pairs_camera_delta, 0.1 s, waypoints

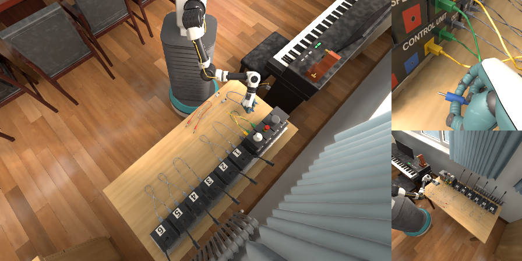R 382 -135 1285, 35 56 75, -61 74 -27, 1, tips 18 34 106, 18 57 108, 7 44 69, -10 40 61, -21 40 55. Base. Camera 1199, 0 -35 -94

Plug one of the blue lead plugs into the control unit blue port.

position x=+4 y=+32 z=-14 rotation rx=-0.2 ry=+2.5 rz=+7.2 grip=-1 thumb thumb_x=+0 thumb_y=+3 thumb_z=-2 index index_x=+0 index_y=-4 index_z=-2 middle middle_x=+0 middle_y=+0 middle_z=-3 ring ring_x=+0 ring_y=+0 ring_z=-3 little little_x=+0 little_y=+0 little_z=-2 | base forward=+0 left=+0 turn_left=+0.0
